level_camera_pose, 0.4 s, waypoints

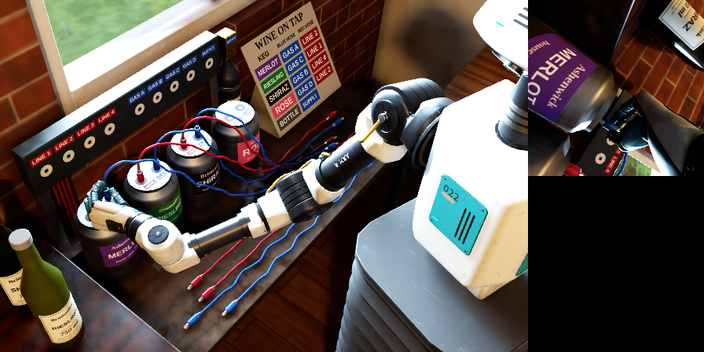R -347 957 865, -27 7 96, -96 2 -27, 9, tips 15 34 124, 21 59 127, 4 58 126, -13 50 122, -27 52 110. Base. Camera 1187, 1 72 69, 100 -1 0
R413739466473507596404502473009t500500500i500500500m500500500r500500500l500500500 B500500500

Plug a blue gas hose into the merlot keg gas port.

R413742466473507596404502473000t502521492i499484494m501493497
